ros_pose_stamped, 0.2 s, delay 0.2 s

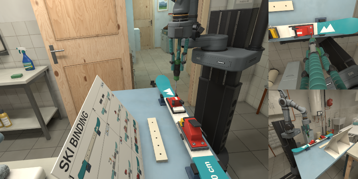R 407 28 237, -1 -1 -100, 11 -99 1, 31. Base. Camera 960 476 471, -49 -75 -45, -81 58 -7
pose: {position: {x: 0.4075, y: 0.0282, z: 0.2366}, orientation: {x: 0.999, y: 0.053, z: -0.005, w: 0.003}}
gripper: {position: 0.0311}
base: {forward: 0.0000, left: 0.0000, turn_left: 0.000}

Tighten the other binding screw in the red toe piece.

pose: {position: {x: 0.4088, y: 0.0296, z: 0.2305}, orientation: {x: 0.924, y: -0.383, z: -0.005, w: 0.002}}
gripper: {position: 0.0157}
base: {forward: -0.0001, left: -0.0001, turn_left: 0.000}
